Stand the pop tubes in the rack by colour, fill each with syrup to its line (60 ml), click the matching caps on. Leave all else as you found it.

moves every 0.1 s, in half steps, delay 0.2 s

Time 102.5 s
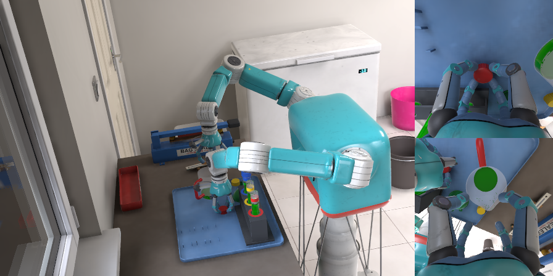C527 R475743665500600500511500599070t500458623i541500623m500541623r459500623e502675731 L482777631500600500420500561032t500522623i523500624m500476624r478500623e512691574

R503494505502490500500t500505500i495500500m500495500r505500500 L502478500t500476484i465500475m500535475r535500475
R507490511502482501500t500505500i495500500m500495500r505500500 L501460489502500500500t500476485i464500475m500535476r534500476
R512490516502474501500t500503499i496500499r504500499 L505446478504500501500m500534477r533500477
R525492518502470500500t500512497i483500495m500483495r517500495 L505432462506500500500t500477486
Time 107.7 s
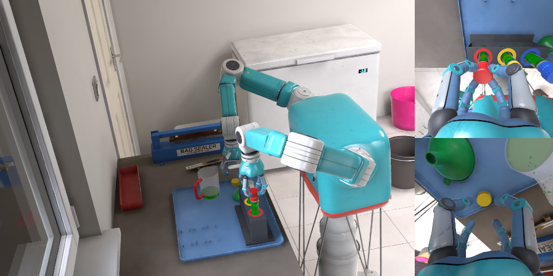C527 R495765677499600505461495592052t500467623i533500623m500533623r467500624e502683740 L510734593500600500420500561027t500519622i521500622m500479621r481500621e542664530

hold
hold
hold
R500512500r501500499 L502506501t500481489i470500482m500528484r527500483
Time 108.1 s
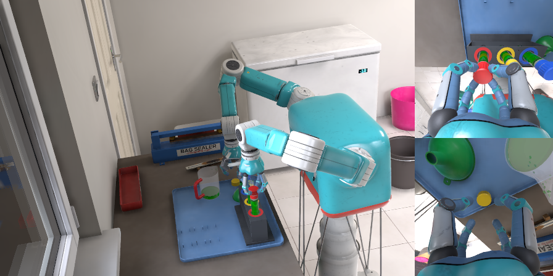C527 R495765677499600505461495592052t500467623i533500623m500533623r467500624e502683740 L510732593500600500420500561027t500519622i521500622m500479621r481500621e543663530

R496528501 L500512502t500487494i478500490m500520491r520500490
R496542501r501500500 L500510502t500495498i492500497m500508497r507500497
R498546500 Lt500501500i500500499m500500499r499500500
R500536500 Lt500502500i501500500m500499500r499500500
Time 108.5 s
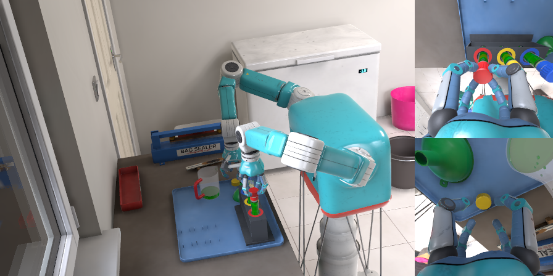C527 R494770677499600505461495592052t500467623i533500623m500533623r468500623e500686739 L510735593500600500421500561028t500520622i522500623m500478622r481500622e542664530

R502522500t500504500i496500500m500496500r504500500 L502494500t500499499i499500499m500501499r501500499
R502512501t500512500i489500500m500488500r512500500 L502484500t500500499i500500499m500500499r500500499
Rt500512500i489500500r512500500 L503470495t500506500i505500500m500495500r494500500
Rt500502500i499500500m500499500r501500500 L504456483t500516500i514500500m500485500r484500500
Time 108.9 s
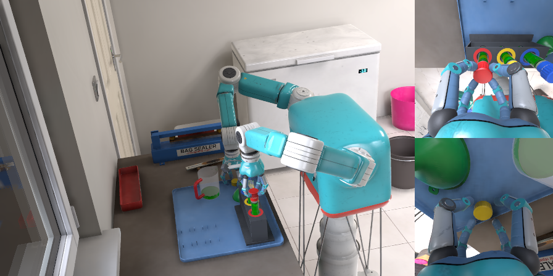C527 R494777677499600505461495592045t500471623i529500623m500530623r471500623e499690738 L510734593500600500420500561032t500522622i524500623m500476622r479500622e542663530

R501498498t500499498i498500498m500495497r502500497 L503450462t500515501m500486501r485500501e535490477
Rt500501498i495500497m500491496r505500496 L503454437t500509501i509500500m500492501r490500501e548496461
Rt500503498i493500497m500490496r507500497 L504462417
Rt500506499i492500498m500487497r508500498 L505468404i501500500
